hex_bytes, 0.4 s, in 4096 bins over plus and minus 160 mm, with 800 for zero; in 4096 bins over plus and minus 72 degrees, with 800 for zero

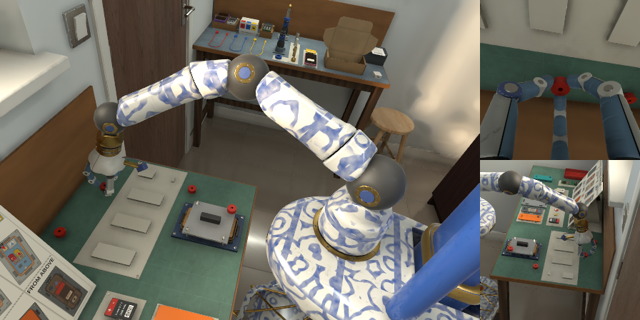R -297 688 608, -23 97 5, -52 -8 -85, 21, tips 0 -18 146, 17 9 146, -16 9 146. Base. Camera 737, 9 66 74, 99 -13 0

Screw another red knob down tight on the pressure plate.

B827D36077CE6F23DAF57800800800800800800800800800800800800
